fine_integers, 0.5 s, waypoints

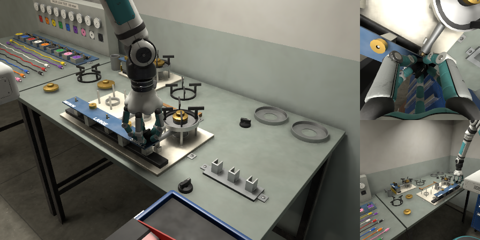R 425 -231 82, -1 -2 -100, -42 -91 2, 34, tips 0 -24 145, 23 -7 145, 15 20 145, -15 21 146, -24 -7 145. Base. Camera -88 -809 589, 65 56 -51, 66 -75 0
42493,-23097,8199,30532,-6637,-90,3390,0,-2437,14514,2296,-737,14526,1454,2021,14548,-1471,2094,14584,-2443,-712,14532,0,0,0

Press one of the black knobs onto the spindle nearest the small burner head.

42406,-23096,8437,30512,-6643,-194,1875,0,-1910,14281,1538,-483,14186,976,1294,14177,-966,1351,14216,-1635,-472,14180,11,-4,1
